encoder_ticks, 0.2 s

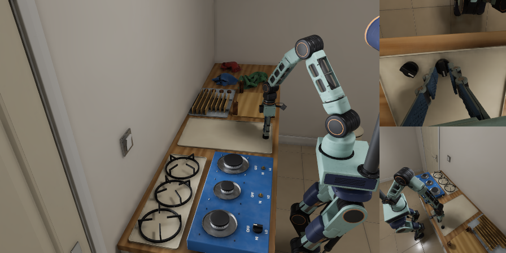R joints 39 32 -6 114 7 34 -62, 350 -308 901, 1 0 -100, -21 98 0, 26. Torso joints 391. Base. Camera 339 1294 1886, 24 -82 -51, -97 -25 -5
2491,2413,1976,3348,2128,2431,1341,26,391,0,0,2048

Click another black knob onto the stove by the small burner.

2494,2427,1979,3350,2130,2415,1339,26,391,0,0,2048
